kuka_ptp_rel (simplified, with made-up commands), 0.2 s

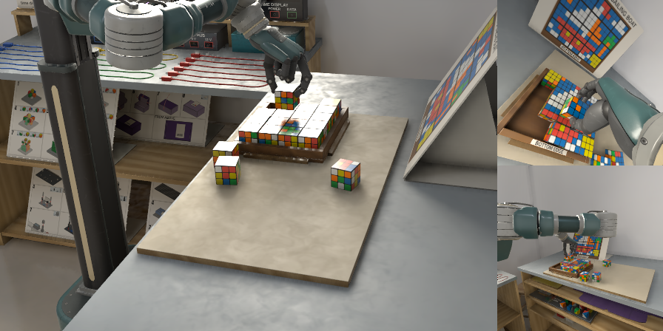R joints 83 41 -91 126 46 -86 87, 483 -44 120, -1 0 -100, 100 -1 -1, 38, tips 15 20 124, 23 73 125, 6 73 125, -10 42 56, -22 41 51. Torso joints 640. Base. Camera 942 -1360 657, -35 82 -46, 93 36 -6

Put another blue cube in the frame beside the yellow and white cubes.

PTP_REL {A1 -0.98, A2 -7.53, A3 0.26, A4 -3.40, A5 -1.23, A6 -2.35, A7 1.94}
GRIP(22.6)
